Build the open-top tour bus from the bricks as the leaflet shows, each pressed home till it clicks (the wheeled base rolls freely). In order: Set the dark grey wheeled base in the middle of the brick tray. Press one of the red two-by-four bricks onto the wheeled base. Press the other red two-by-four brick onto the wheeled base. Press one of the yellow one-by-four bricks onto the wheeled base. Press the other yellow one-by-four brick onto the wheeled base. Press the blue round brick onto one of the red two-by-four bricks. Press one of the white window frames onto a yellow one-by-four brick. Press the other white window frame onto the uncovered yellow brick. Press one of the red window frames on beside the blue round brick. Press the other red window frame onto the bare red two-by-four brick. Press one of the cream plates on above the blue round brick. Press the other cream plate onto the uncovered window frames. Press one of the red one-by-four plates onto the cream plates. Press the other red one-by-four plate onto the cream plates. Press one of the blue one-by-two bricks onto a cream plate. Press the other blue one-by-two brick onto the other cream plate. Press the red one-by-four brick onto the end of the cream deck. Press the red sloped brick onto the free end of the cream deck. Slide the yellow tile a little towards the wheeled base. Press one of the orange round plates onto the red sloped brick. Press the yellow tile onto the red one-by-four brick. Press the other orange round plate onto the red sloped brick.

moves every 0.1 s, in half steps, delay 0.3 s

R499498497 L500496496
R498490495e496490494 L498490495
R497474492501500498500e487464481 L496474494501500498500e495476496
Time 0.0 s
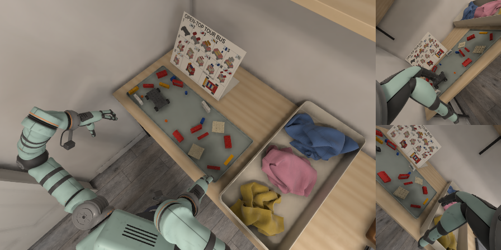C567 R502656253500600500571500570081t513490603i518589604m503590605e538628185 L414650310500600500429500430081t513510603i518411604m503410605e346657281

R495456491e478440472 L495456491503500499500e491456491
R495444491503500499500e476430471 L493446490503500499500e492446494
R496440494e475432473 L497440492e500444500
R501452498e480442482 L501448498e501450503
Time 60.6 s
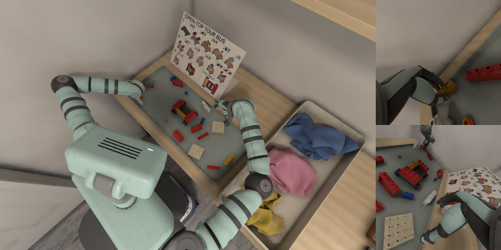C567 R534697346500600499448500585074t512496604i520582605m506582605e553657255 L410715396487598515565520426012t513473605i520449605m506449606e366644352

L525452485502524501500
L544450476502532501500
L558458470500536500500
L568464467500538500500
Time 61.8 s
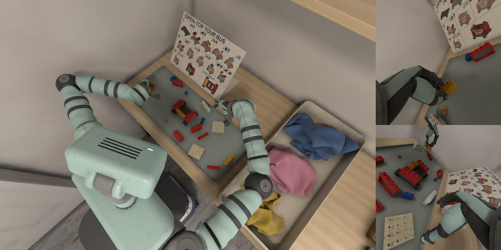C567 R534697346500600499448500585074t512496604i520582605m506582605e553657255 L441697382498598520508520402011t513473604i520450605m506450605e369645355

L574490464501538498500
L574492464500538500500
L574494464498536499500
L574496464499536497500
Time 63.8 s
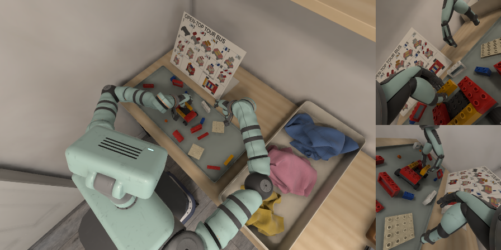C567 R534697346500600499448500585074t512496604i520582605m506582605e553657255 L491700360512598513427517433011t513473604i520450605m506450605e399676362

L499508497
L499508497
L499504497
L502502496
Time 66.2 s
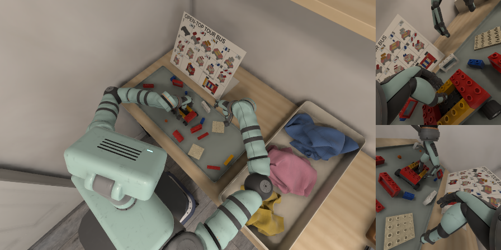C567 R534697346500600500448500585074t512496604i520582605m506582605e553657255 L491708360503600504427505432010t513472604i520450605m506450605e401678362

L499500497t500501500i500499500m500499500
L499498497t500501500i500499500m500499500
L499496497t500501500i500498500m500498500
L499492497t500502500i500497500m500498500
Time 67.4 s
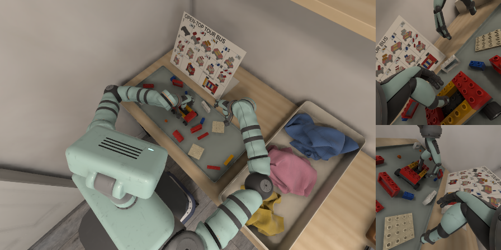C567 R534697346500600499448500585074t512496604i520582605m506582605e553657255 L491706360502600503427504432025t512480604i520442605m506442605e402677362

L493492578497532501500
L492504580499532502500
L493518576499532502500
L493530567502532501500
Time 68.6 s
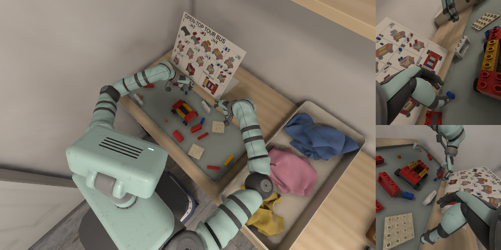C567 R534697346500600500448500585074t512496604i520582605m506582605e553657255 L489708390500600500403500476025t512480604i520442605m505442605e397676362

L501528498
L501520498
L499508497
hold
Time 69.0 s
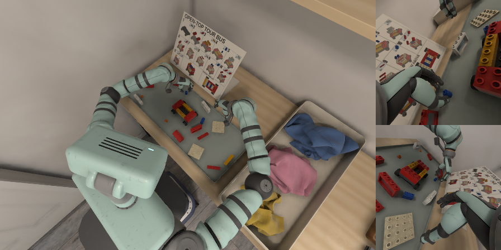C567 R534697346500600499448500585074t512496604i520582605m506582605e553657255 L489713390500600500403500476025t512480604i520442605m505442605e397678361

hold
L499498497t500498500i500502500m500503500
L501498498499500502500t500495500i500504500m500505500
L501498498m500505500
Lt500496500i500504500m500505500
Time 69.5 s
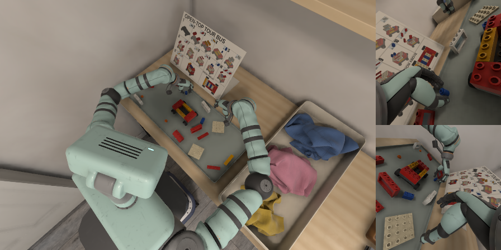C567 R534697346500600499448500585074t512496604i520582605m506582605e553657255 L489715390500600500403500476025t512480604i520442605m505442605e397680361

Lt500497500i500504500m500505500
Lt500497500i500504500m500505500
Lt500496500i500504500m500505500
Lt500501500i500504500m500501500
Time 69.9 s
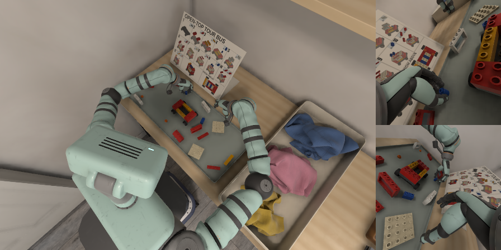C567 R534697346500600499448500585074t512496604i520582605m506582605e553657255 L489715390500600500403499476017t512475604i520445605m505446605e398680361

L500492496i499505500
L500484496t500496499i499501500m500503499
L501472494t501489497i499501499m500505498
L501462487
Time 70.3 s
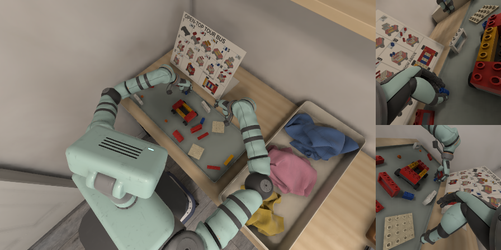C567 R534697346500600499448500585074t512496604i520582605m506582605e553657255 L489715390500600500403499476011t513474605i521450605m505451606e398680361

L504452469i499503499m500505498
L507448451500502500500t501490498i499504499
L508454440t501490497i499505498m499506497e505490504
L511462433500502500500t501489497
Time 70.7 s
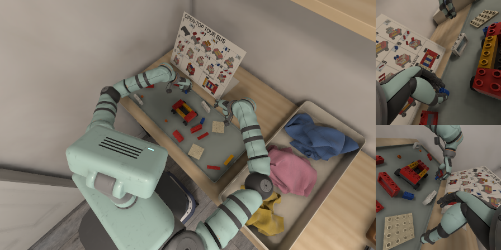C567 R534697346500600499448500585074t512496604i520582605m506582605e553657255 L489710389500600500403499476009t513473604i520450605m506452606e397677362

L512470431t501487496i499506498m499507497
L511476428
L510480425
L510484425500502500500t500487496m500507497
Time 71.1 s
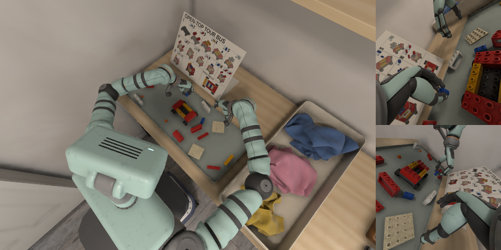C567 R534697346500600499448500585074t512496604i520582605m506582605e553657255 L490702378500600500403500476009t513472604i520450605m505452605e397674363

L511492428
L511498433
L507508451
L504516471498502499500
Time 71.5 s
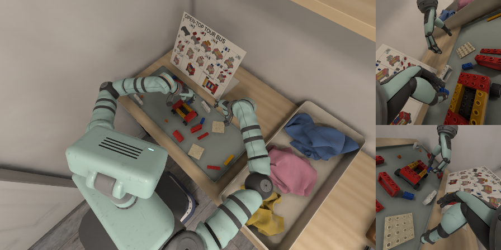C567 R534697346500600499448500585074t512496604i520582605m506582605e553657255 L493697361500600501403500477008t513472604i520450605m505452605e399672364

L500512485
hold
hold
hold
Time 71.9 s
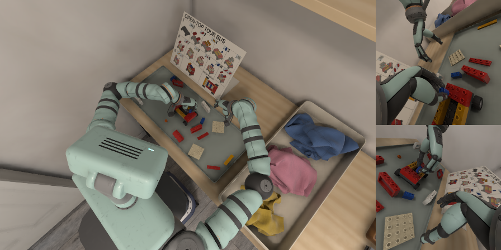C567 R534697346500600499448500585074t512496604i520582605m506582605e553657255 L495699351500600500403500477008t513472604i520450605m505452606e403674364

L498500499501500494500
L497502501499500488500
L496502500500500491500
L498502499
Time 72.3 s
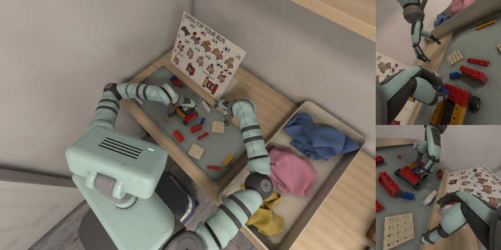C567 R534697346500600500448500585074t512496604i520582605m506582605e553657255 L495700350501600500402501478008t513472604i520450605m505452606e403674364

L499504497
L499506497
hold
hold
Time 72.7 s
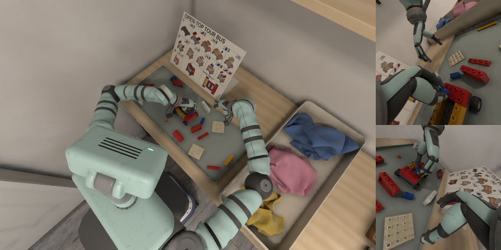C567 R534697346500600499448500585074t512496604i520582605m506582605e553657255 L495701351506600500403506478008t513472604i520450605m505452606e399676362

L501500498
hold
L499504497
L499508497
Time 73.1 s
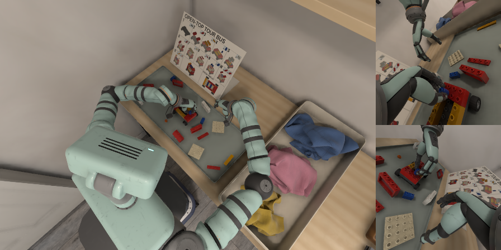C567 R534697346500600500448500585074t512496604i520582605m506582605e553657255 L494702350506600500403506478008t513472604i520450605m505452606e399677362

L501508498
hold
hold
R484494515 L501502498t499489496i499505498m500506497
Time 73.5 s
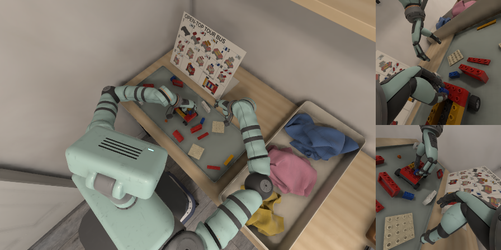C567 R534697346500600500448500585074t512496604i520582605m506582605e553657255 L494703350506600500403506478008t513472604i520450605m505452605e399677362

R467490533 L498500499t500495499i500502499m500503499
R453494544 L498498499t500501500i500499500m500499500
R446502550 Li500499500
R445512552 L499496497t500501500i500498500m500498500
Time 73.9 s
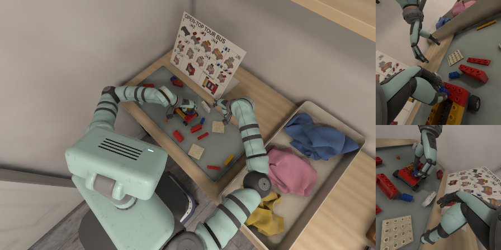C567 R532696348500600499448500585074t512496604i520582605m506582605e552657256 L495703350506600500403506478008t513472604i520451605m505452605e399678362

R450524547503500499500 Lt500502500i500498500m500498500
R463530532 Lt500504500i500496500m500496500
R479532517 L502494496t500509500i500491500m500489500
R491520505 L502488496t500513500i500486500m500485500e505504498
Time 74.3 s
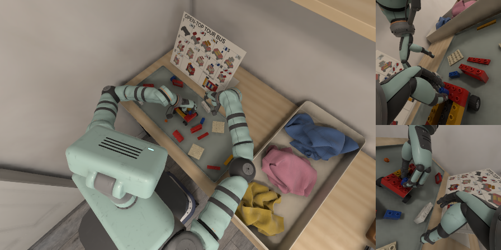C567 R520699360500600499448501585074t512496604i520582605m506582605e540657267 L494703351506600499403505478012t513474605i520448605m505450605e399677362

L498482499500502500500t500516500i500483500m500482500e502500501
L484474501500508500500t500518500i500482500m500482500
L467470509500516500500t500518500i500483500m500483500
L442474520501526503500t500512500
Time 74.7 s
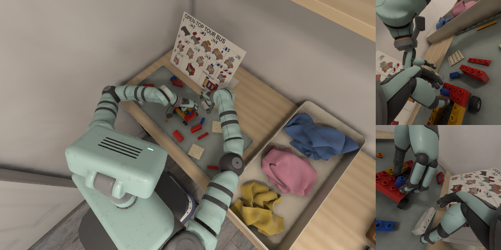C567 R517704364500600500448500585074t512496604i520582605m506582605e532659272 L495702351506600500403505478029t513482605i520440605m505440606e399677362

L419480527501532503500
L411486531499534502500e414468476
L411492531499534502500e423476471
L411496531501534503500e433482469
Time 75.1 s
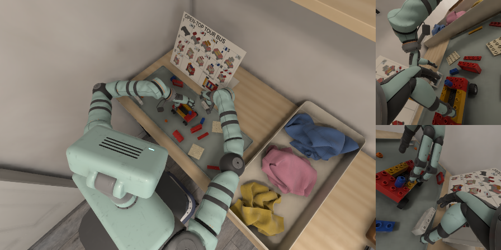C567 R517705364500600500448500585074t512496604i520582605m506582605e533659272 L487697353505600499401505490071t512502605i520419605m505420606e391672362

L409498531501534503500e440486468
L409500531501534503500e451496468
L408502532502534505500e462502473
Re496494505 L408504532502534505500
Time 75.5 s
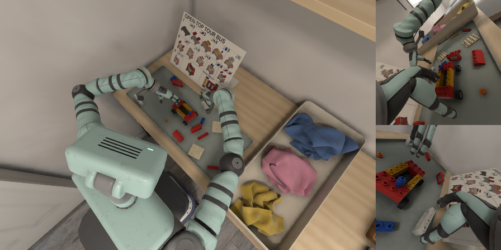C567 R517704364500600500448500585074t512496604i520582605m506582605e533660272 L465695361504600498402504519074t512504605i520418605m505418606e373665356

L409506531501534503500
L409508531501534503500
L410512529502534505500
L412516528502534505500
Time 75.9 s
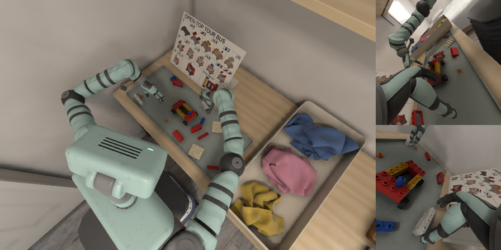C567 R516704364500600500448500585074t512496604i520582605m506582605e533659272 L445696369502600499410503544074t512504605i520418605m505418606e363665349

L422522526503532503500
L441526519501530503500
L462526511501524503500
L481516502501514503500
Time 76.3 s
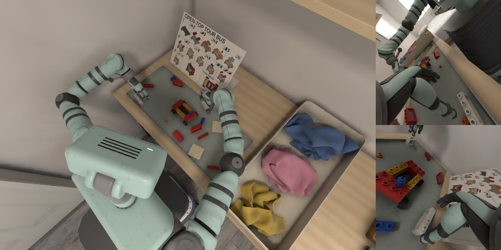C567 R516704364500600500448500585074t512496604i520582605m506582605e533659272 L427699376501600499424501565074t512504605i520418605m505418606e358664345

hold
hold
L499496497
hold
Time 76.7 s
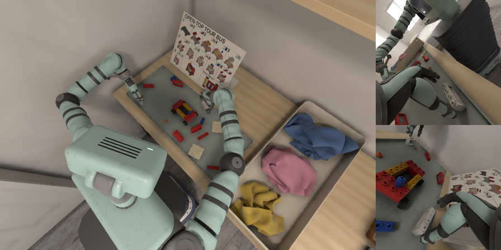C567 R517705364500600500448500585074t512496604i520582605m506582605e533659272 L420704379501600500434501575074t512504605i520418605m505418606e358665345

hold
R500512496
R498528495500498500500
R498528495
R498520495
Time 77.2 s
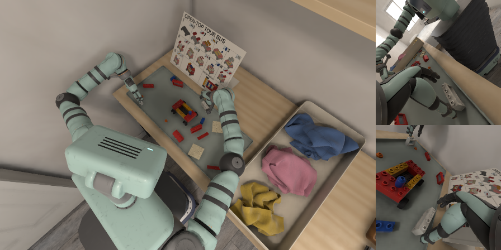C567 R517705364500600500448500585074t512496604i520582605m506582605e533659272 L420704379500600500434500575074t512504605i520418605m505418606e358664345

R500508496
R500500496
hold
hold
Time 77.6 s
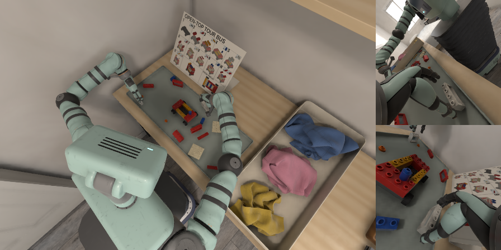C567 R516711364500600500447500585074t512496604i520582605m506582605e532662272 L420704379500600500434500575074t512504605i520418605m505418606e358664345

hold
hold
hold
R498494495
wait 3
R500498496t500507500i500495500m500495500
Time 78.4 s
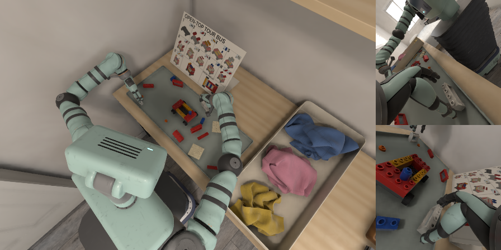C567 R516711364500600500447500585074t512496604i520582605m506582605e532662272 L420704379500600500434500575074t512504605i520418605m505418606e358664345

R500500496
Rt500506500i500496500m500495500
Rt500506500i501495500m500495500
Rt500507500m500495500
Rt500502500i501500500m499500500
Rt501509501i499498501m500497500
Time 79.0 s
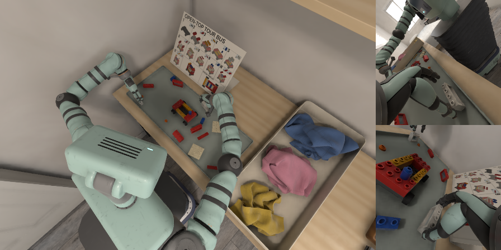C567 R516711364500600500447500585063t512502604i519578605m506577605e532662272 L420704379500600500434500575074t512504605i520418605m505418606e358664345

Rt501516500i499494500m500494499
R500490496t501520499i499490500m500490499
R499484497
R495472496500498500500
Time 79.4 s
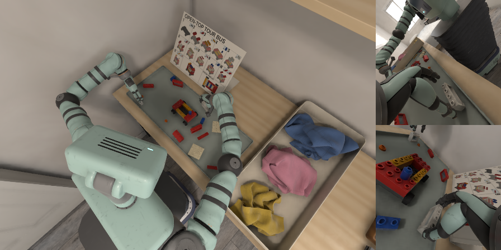C567 R516711364500600500447500585061t512503604i520577605m505577605e532662272 L420704379500600500434500575074t512504605i520418605m505418606e358664345

R492460494500494500500
R479448493500490500500
R461438489500488500500
R441438486500490500500
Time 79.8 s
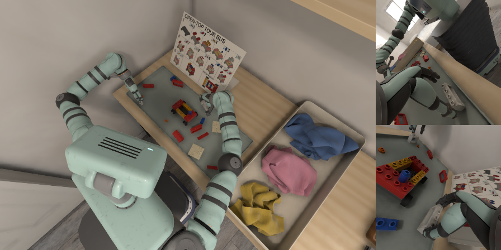C567 R516708364500600500446500584059t513505605i520576605m506576605e532661272 L420704379500600500434500575074t512504605i520418605m505418606e358664345

R423442484500490500500
R423458484499488502500e487476509
R434474485501488503500
R450490488502490501500
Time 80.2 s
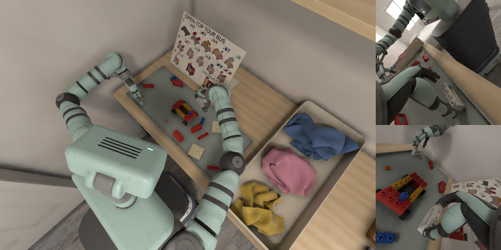C567 R508697363501600500440500580059t513505605i520576605m506576605e533655273 L420704379500600500434500575074t512504605i520418605m505418606e358664345

R465498490500492500500
R481500493
hold
hold
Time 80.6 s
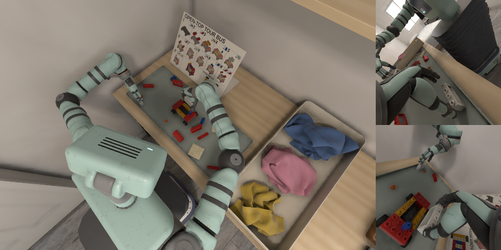C567 R493691361500600500434500575059t513505605i520576605m506576605e531652274 L419704379500600500434500575074t512504605i520418605m505418606e358665345

hold
hold
R500518496
R500536496501498498500
R499528497
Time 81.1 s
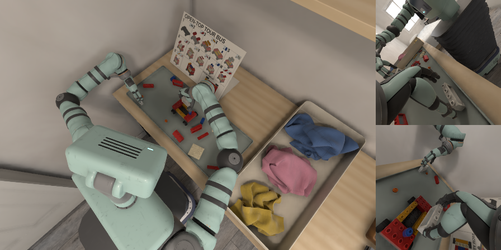C567 R491691360500600500432500574059t513505605i520576605m506576605e530652275 L420704379500600500434500575074t512504605i520418605m505418606e358665345

R499510497
R500504496
R500504496
hold
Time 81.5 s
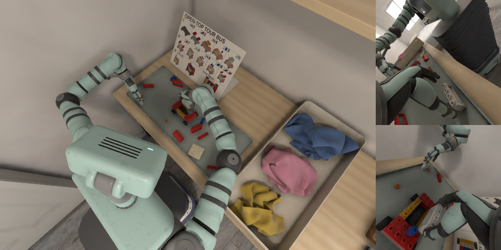C567 R491697360501600500432500573059t513505605i520576605m506576605e530656275 L420704379500600500434500575074t512504605i520418605m505418606e358665345

hold
hold
R501506498 L501514498
R500512496 L501528498502502501500
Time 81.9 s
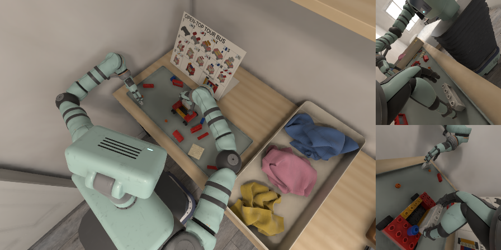C567 R491698360501600500432500573059t513505605i520576605m506576605e530656275 L420704379500600500434500575074t512504605i520418605m505418606e358665345

R500514496 L499528497
R501514498 L499520497500500500500
R499514497 L501510498
hold
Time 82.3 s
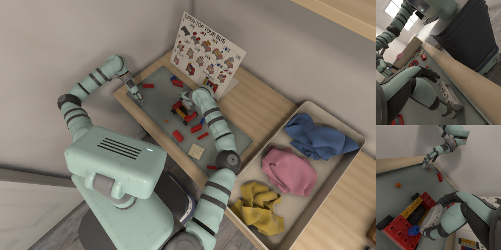C567 R491699360501600500432500573058t512505605i520576605m505576605e529657275 L420708379500600500435500576074t512504605i520418605m505418606e358667345

hold
R502510496
hold
hold
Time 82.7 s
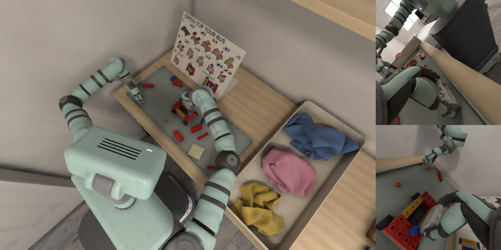C567 R491700360501600501432500573058t512505604i520576605m505576605e529657275 L420711378500600500435500576074t512504605i520418605m505418606e359669345

L500496500
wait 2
R499504497t501515499i500493500m500493500 L500498500t500499500i500503500m500502500
R499500497t500505500i500498500m500498500 L500500500t500497500i500505500m500504500
R501498498t500499500i500501500m500501500 Li500505500
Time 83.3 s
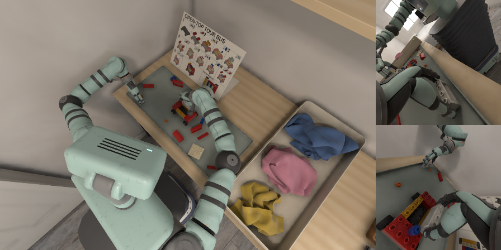C567 R491700360501600501432500573058t512505604i520576605m505576605e529657275 L419711379500600500435500576074t512504605i520418605m505418606e359669345

R502494496t500499500i500501500m500501500 Lt500497500i500505500m500504500
Rt500498500i500502500m500502500 Lt500497500i500505500m500505500
R498494495t500498500i500502500m500502500 L500496496i500505500
R498494495t500494500i500505500m500505500 Lt500498500i500505500m500505500
